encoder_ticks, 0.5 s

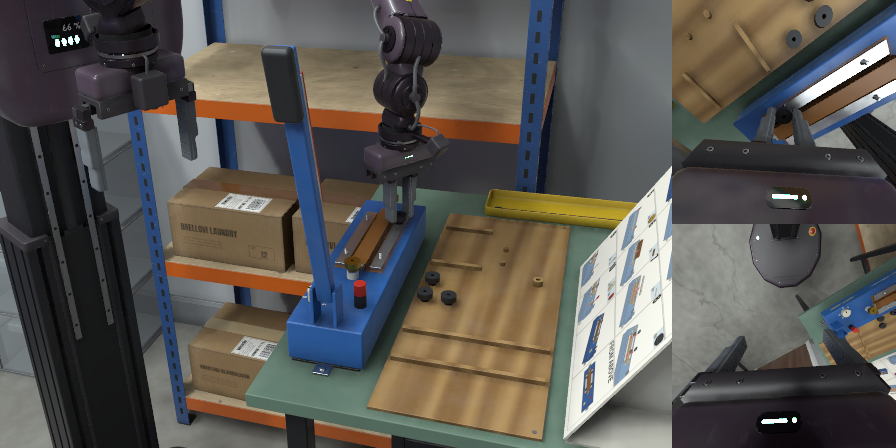R joints 151 12 -119 139 -37 31 -145, 268 -32 325, 0 0 -100, 0 100 0, 110. L joints 45 100 -87 121 -51 -13 -85, 252 424 88, 0 0 -100, -20 -98 0, 24. Torso joints 834. Base. Camera 1037 -448 676, -65 60 -46, 69 72 -3
3767,2189,689,3624,1630,2399,400,110,2564,3181,1063,3422,1473,1895,1080,24,834,0,0,2048

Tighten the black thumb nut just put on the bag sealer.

3768,2189,690,3624,1630,2399,401,110,2531,3181,1094,3423,1476,1897,348,39,834,0,0,2048
